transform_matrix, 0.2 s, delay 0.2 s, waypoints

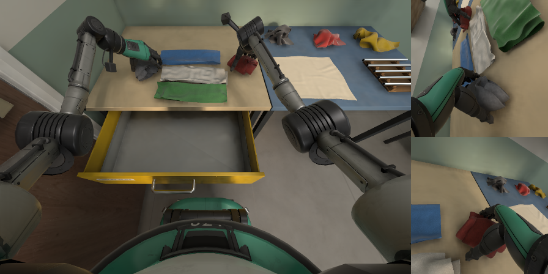R 766 -157 805, 21 16 -96, 77 -64 6, 96, tips 15 -12 123, 21 104 125, 4 106 125, -13 107 122, -28 103 103. L 727 264 802, 40 14 -90, -29 96 2, 96, tips 15 12 123, 21 -104 125, 4 -106 126, -13 -107 122, -27 -101 104. Base. Head 0 50. Camera 163 0 1201, 47 0 -88, 0 -100 0
right matrix: 0.606 0.768 0.209 0.766 0.752 -0.638 0.164 -0.157 0.260 0.058 -0.964 0.805; gripper: 0.096; thumb: 0.015 -0.012 0.123; index: 0.021 0.104 0.125; middle: 0.004 0.106 0.125; ring: -0.013 0.107 0.122; little: -0.028 0.103 0.103
left matrix: -0.868 -0.288 0.405 0.727 -0.251 0.957 0.143 0.264 -0.429 0.022 -0.903 0.802; gripper: 0.096; thumb: 0.015 0.012 0.123; index: 0.021 -0.104 0.125; middle: 0.004 -0.106 0.126; ring: -0.013 -0.107 0.122; little: -0.027 -0.101 0.104
base: 0.000 0.000 0.000
head: 0.001 0.872

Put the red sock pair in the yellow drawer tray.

right matrix: 0.606 0.767 0.211 0.766 0.752 -0.638 0.164 -0.157 0.260 0.059 -0.964 0.797; thumb: 0.015 -0.011 0.123; index: 0.021 0.106 0.124; little: -0.028 0.105 0.102
left matrix: -0.867 -0.289 0.406 0.727 -0.252 0.957 0.143 0.264 -0.430 0.022 -0.903 0.794; index: 0.022 -0.106 0.125; little: -0.028 -0.104 0.102
